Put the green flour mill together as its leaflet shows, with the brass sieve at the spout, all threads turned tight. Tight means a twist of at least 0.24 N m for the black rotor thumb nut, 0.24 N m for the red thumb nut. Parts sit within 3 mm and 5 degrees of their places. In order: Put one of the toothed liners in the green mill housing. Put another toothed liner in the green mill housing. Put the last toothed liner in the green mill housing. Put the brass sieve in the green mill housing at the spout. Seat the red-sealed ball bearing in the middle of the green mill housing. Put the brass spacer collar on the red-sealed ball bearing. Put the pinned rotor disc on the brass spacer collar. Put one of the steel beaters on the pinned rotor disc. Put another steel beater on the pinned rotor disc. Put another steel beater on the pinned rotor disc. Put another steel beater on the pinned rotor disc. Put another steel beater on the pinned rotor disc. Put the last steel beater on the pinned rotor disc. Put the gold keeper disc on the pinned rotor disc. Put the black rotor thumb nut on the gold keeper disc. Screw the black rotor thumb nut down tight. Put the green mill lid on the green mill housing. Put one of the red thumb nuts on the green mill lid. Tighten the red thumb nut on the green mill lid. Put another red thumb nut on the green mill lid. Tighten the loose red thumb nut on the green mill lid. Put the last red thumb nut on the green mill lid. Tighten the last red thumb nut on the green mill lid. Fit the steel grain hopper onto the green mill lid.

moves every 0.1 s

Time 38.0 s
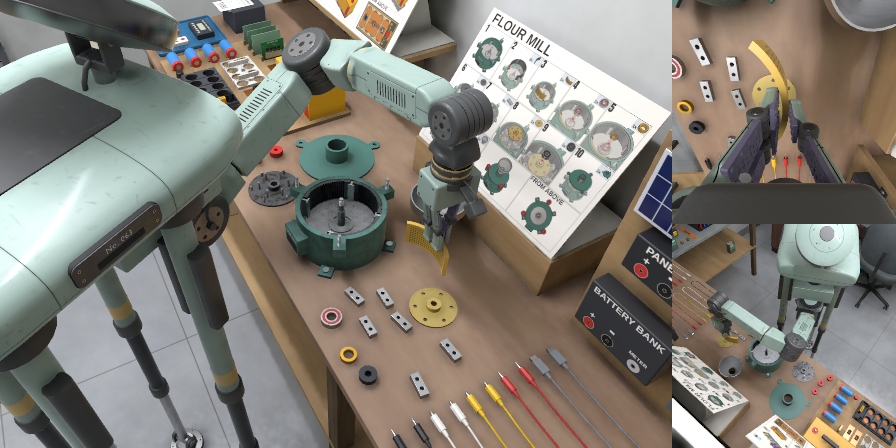C546 R541675415500600500586500551010e487631486

R471490514500451501500e478498517
R471489514500451501500e475494515
R470489514500452501500e475497516
R468488515500451500500e473496515
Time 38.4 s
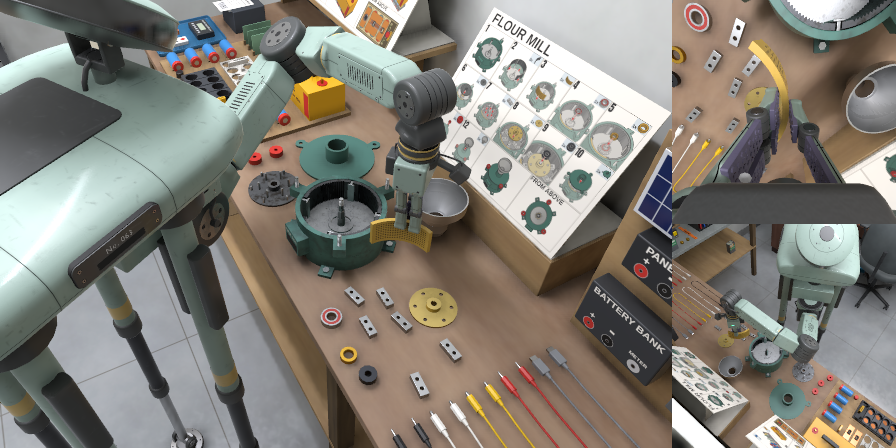C546 R528670422500600500530500595010e476629493

R467489515500452500500e472498515
R465489516500452501500e463490513
R461491518500452501500e461495515
R458492520500452501500e454495514
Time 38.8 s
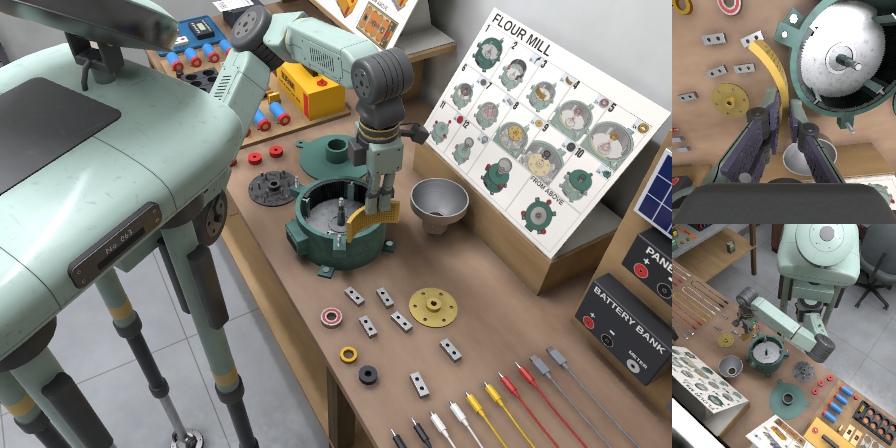C546 R513666429501600500460500592010e461627499

R460496519499452501500e454498513
R464499516499452501500e456499509
R468502515500452501500e455496505
R470504514500452501500e459500504
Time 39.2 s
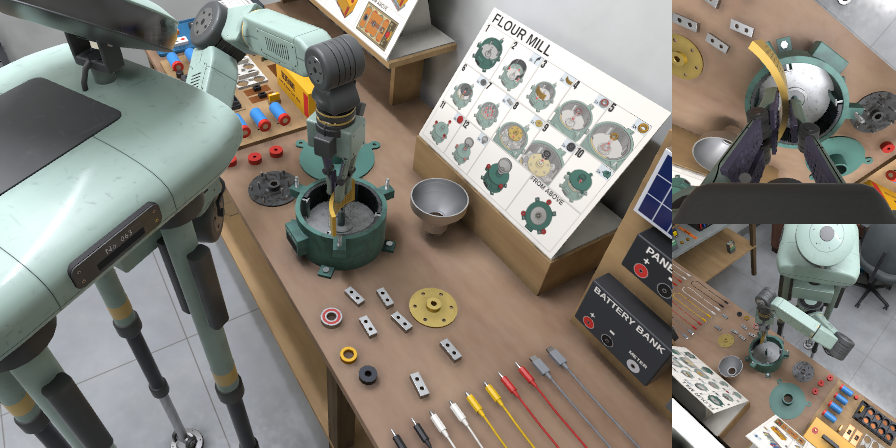C546 R497665436501600500409501542010e440626504

R471505514500453501500e455498501
R472506514499456501500e449494495
R476506511499464501500e454493492
R483508507500476500500e468497493
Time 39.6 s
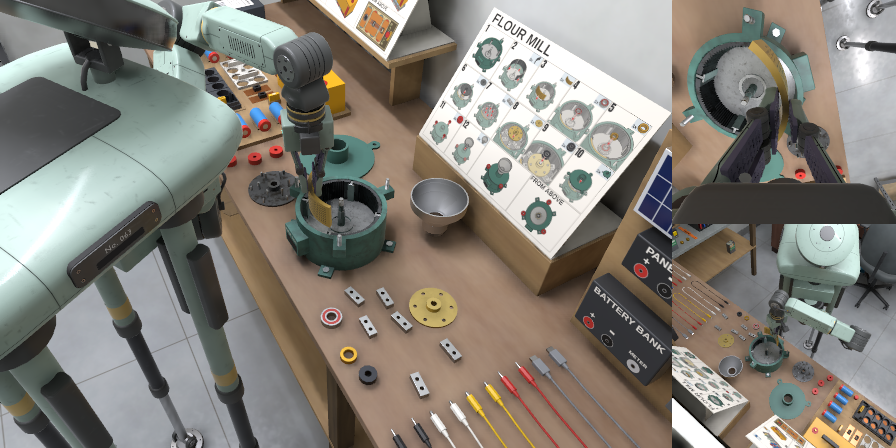C546 R485668442500600500402500480010e420624503

R490512505500487500500
R495513503
R498509501
hold
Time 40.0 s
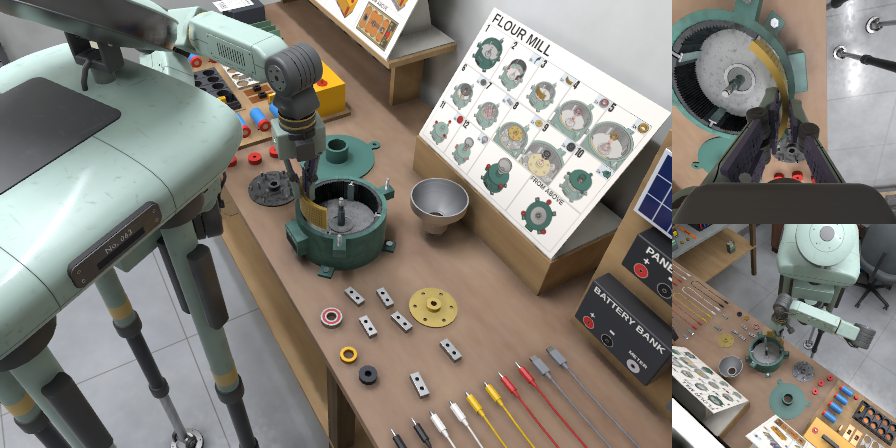C546 R482673443500600500405500469010e415626502

hold
hold
R501501500
R501503499501500501500
R501506499
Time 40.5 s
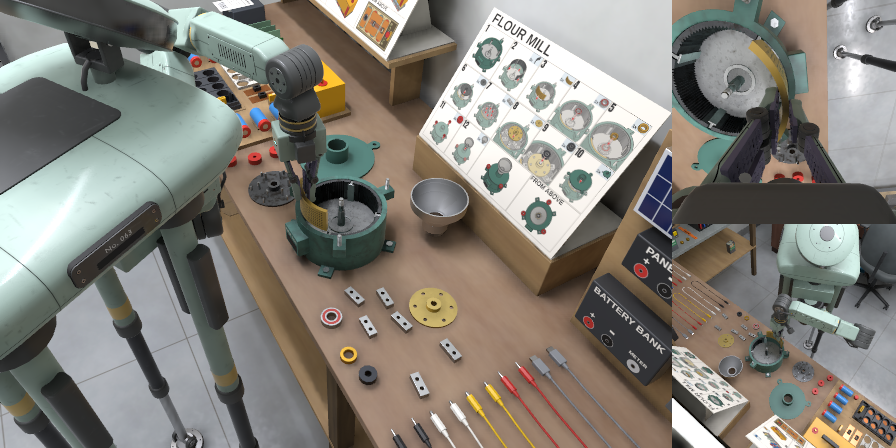C546 R482674443500600500405500469010e415625502

R500508500500500500500
R500509500
R500511500
R500515500
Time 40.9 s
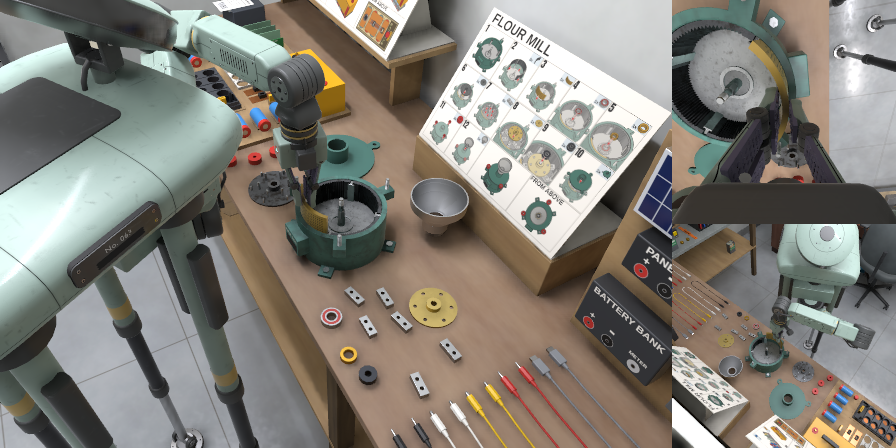C546 R483678443500600500405500469010e415626502

R500517500e501507504
R500515500
R500512500
hold
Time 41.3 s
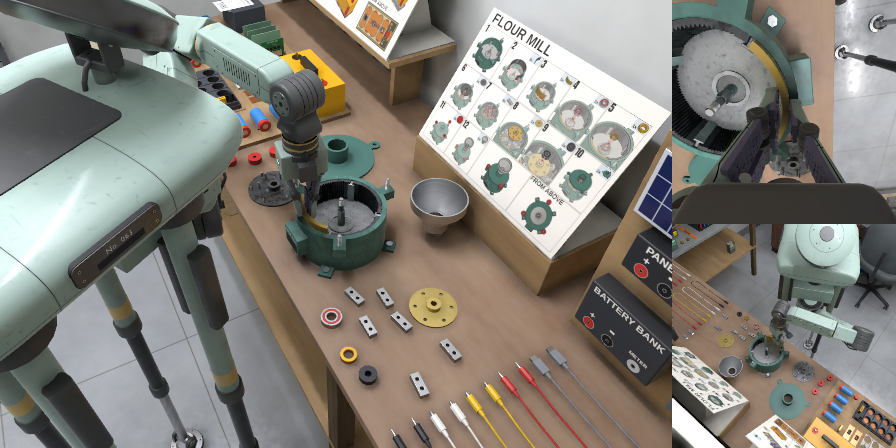C546 R483684443500600500405500469010e416628504

R500502500
hold
hold
R500499500500500500510
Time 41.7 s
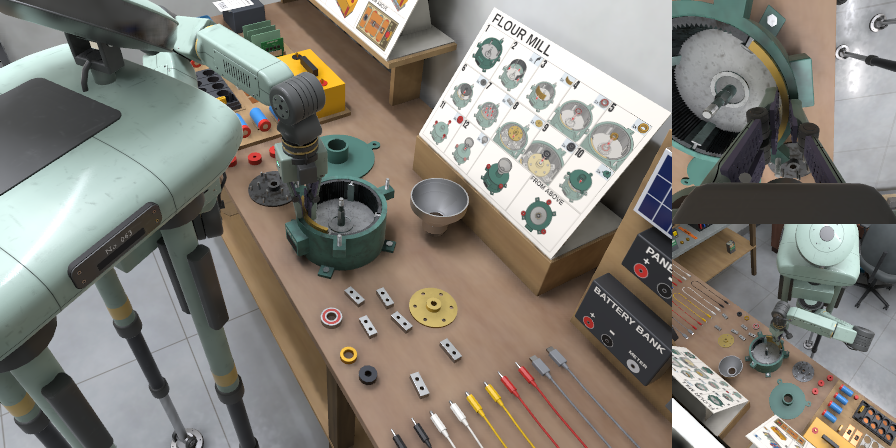C546 R483685443500600500405500469010e416628504

R500499500500500500508
R500500500
hold
R500499500
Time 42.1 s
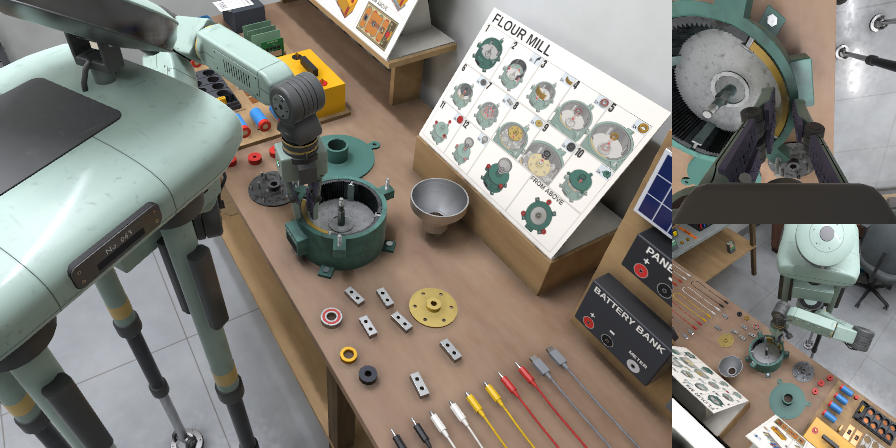C546 R483685443500600500405500469018e416628504

R500491500
R500483499500500500536
R501479496500502500500
R503480489500505500500
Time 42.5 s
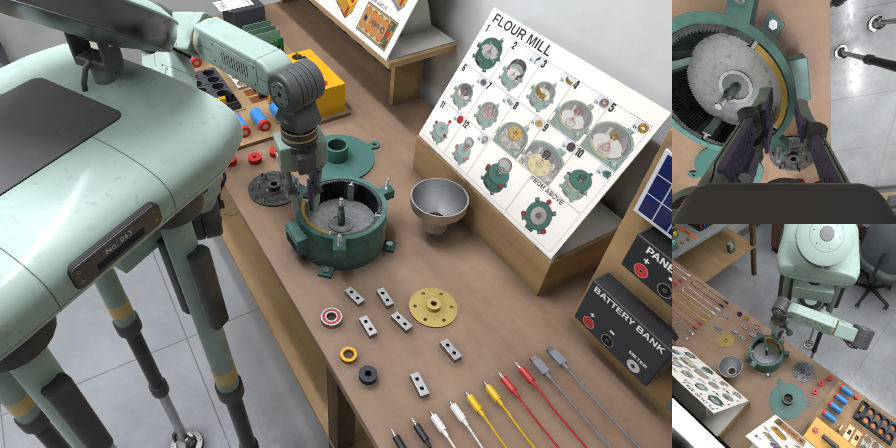C546 R483679442500600500405500470023e416626503

R507486475500513500500e533490500
R512491461500522500500e561496504
R516493449500531500500e578494497
R517495442500538500500e581488484
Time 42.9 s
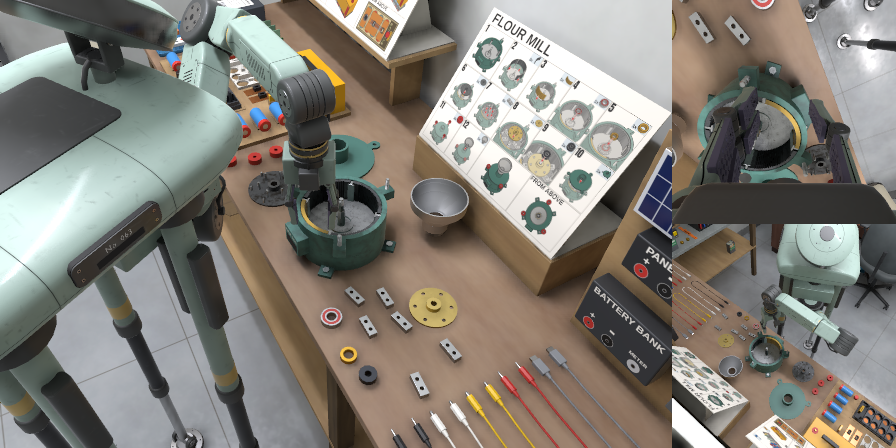C546 R488673423500600501400500507054e439622502

R516506441500539500500e574486474
R516520445499537500500e572496472
R514536455499538500500e580526480
R510545468499536500500e583557487
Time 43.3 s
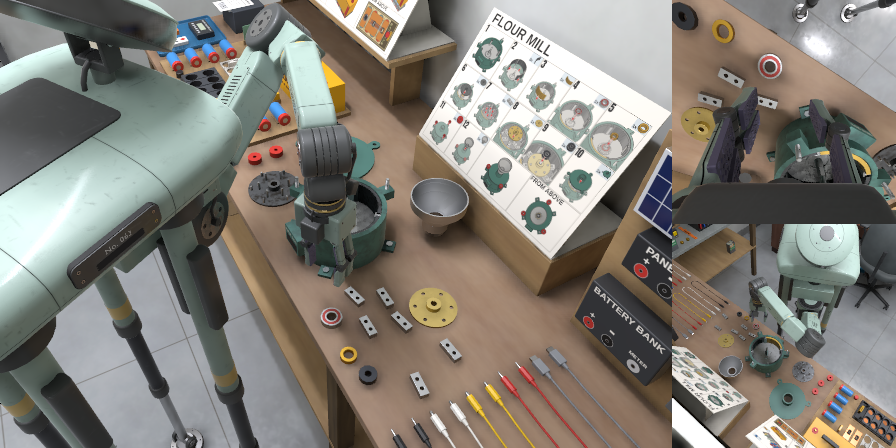C546 R494684402500600501420499560054e472622491

R506545477499529500500e567561490
R504536485499519499500e537539491
R502526492499509499500
R501519497499503499500
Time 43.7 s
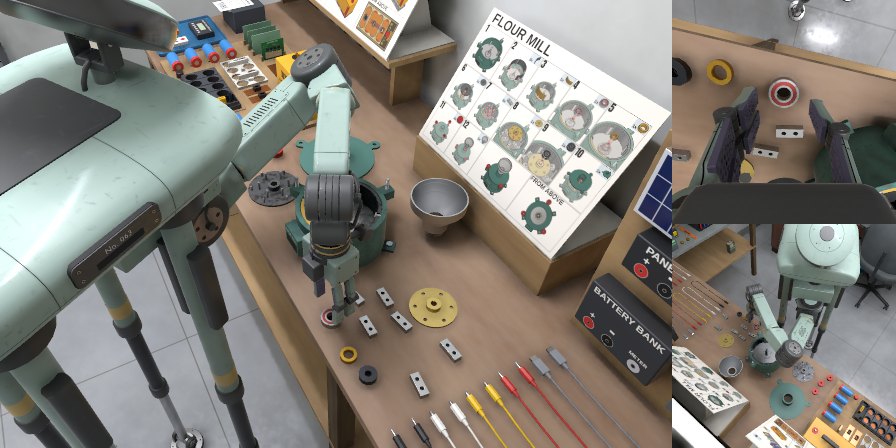C546 R496698396500600501436499577054e491640487

R501511500
R500504500
hold
hold
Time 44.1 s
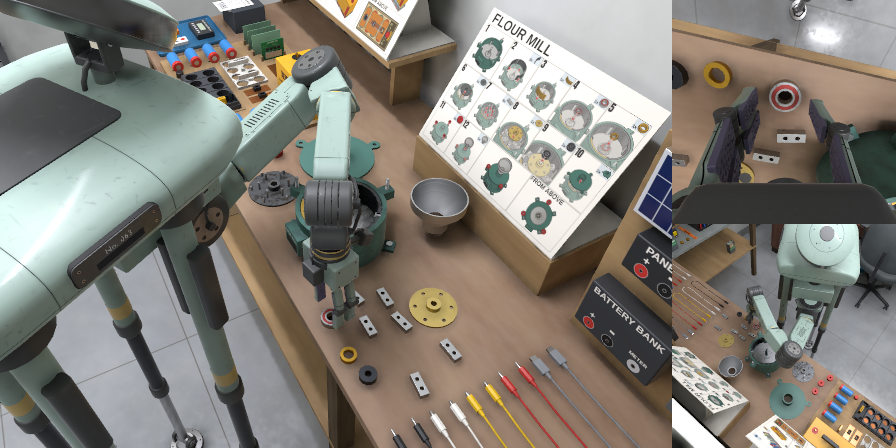C546 R496700396500600500436500577054e492641487

R499507500
R499513500
R499516500
R500515500500500500460
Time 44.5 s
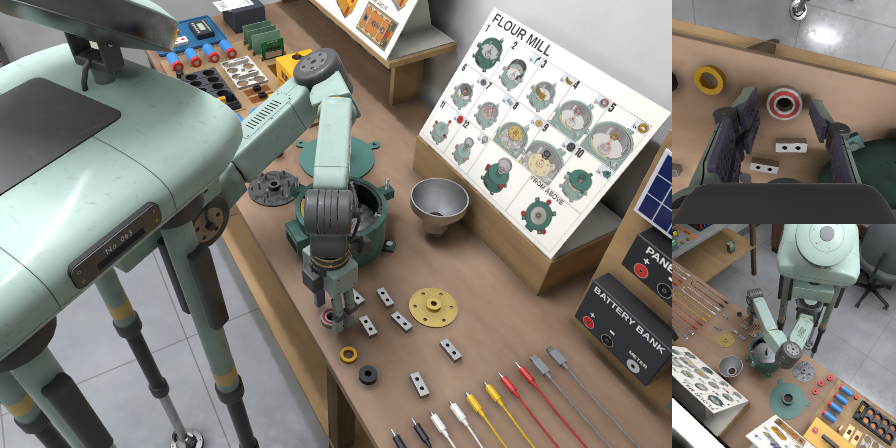C546 R495705396500600500436500577054e492642487

R500510500500500500460
R500503500500500500460
hold
hold
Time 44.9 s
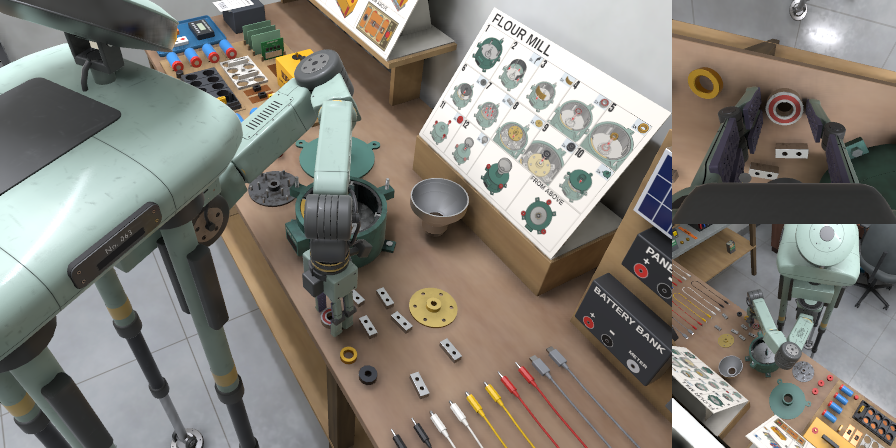C546 R495707396500600500436500577044e493643487

R500500501500500500460
R500500500500500500460
R500500500
R500498500
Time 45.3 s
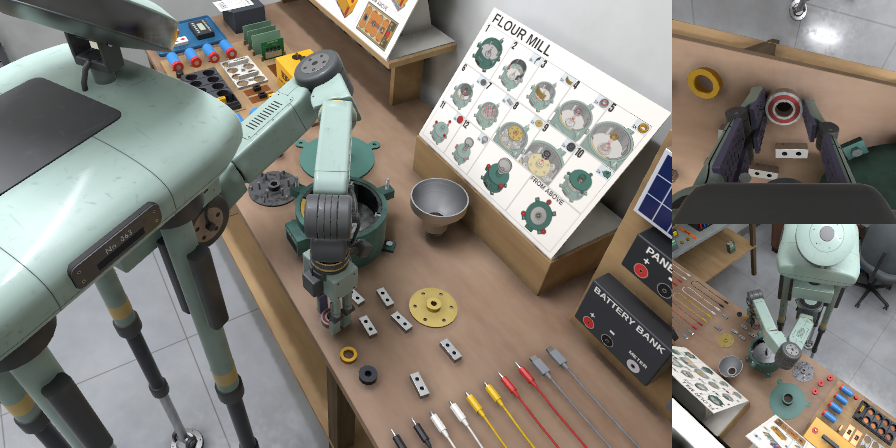C546 R495707396500600500437500577039e493643487

R500491500
R500482501500499500500e497496502
R500474502500498500500e495494502
R500466505500495501500e491489503
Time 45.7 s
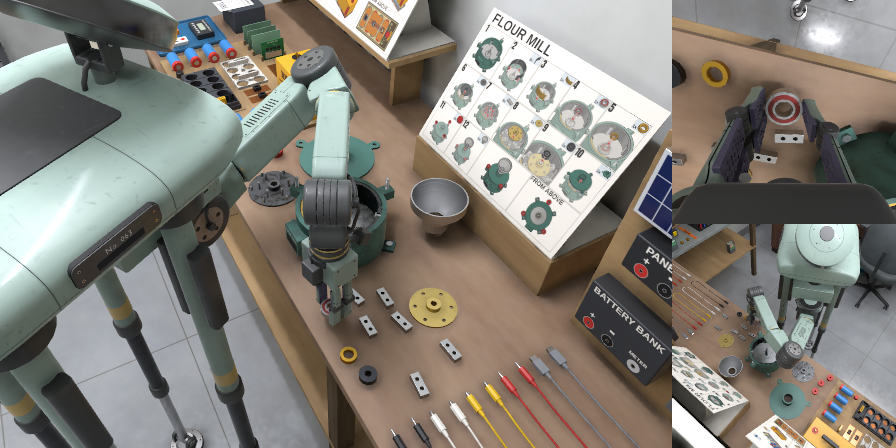C546 R495700397500600500435500576039e491641487

R501456511500488501500e482482507
R502449518500482500500e473478511
R503450530501479500500e465483518
R504457542501479501500e459492524
